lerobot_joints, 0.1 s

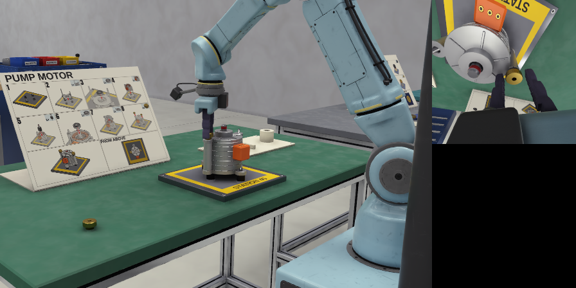R joints -21 23 -23 105 -6 62 124, 529 32 137, 1 0 -100, -54 84 -1, 33. Torso joints 482. Camera -304 899 382, 66 -71 -23, -73 -69 2
{"j1.pos": -21.4, "j2.pos": 23.5, "j3.pos": -23.0, "j4.pos": 105.2, "j5.pos": -5.7, "j6.pos": 62.2, "j7.pos": 124.2, "grip.pos": 46, "t1.pos": 481.7}

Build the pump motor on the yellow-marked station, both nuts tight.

{"j1.pos": -16.6, "j2.pos": 23.5, "j3.pos": -16.1, "j4.pos": 104.0, "j5.pos": -8.8, "j6.pos": 62.3, "j7.pos": 100.1, "grip.pos": 46, "t1.pos": 481.7}
